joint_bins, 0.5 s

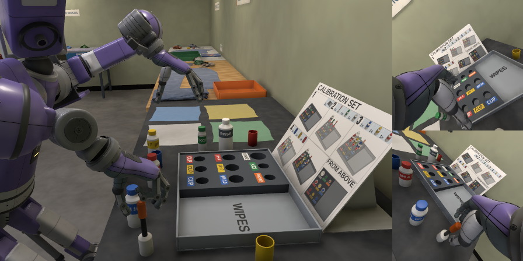R joints 48 114 -29 136 89 -32 17, 390 -297 122, 0 0 -100, 91 42 0, 46, tips 15 16 124, 24 77 125, 6 78 125, -10 40 66. L joints 141 25 -82 114 77 -97 87, 469 0 267, 0 0 -100, -100 0 0, 96, tips 15 12 123, 21 -106 124, 4 -106 125, -13 -107 122. Torso joints 384. Base. Camera 493 -816 480, 3 93 -36, 100 -4 -3

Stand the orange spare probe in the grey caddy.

128 128 128 128 127 128 129 98 128 132 128 128 125 128 128 125 128 128 128 128 128 128 128 128 128 128 128 255 128 128 128 128 128 128 128 128 128 128 128 128 128 128 128 128
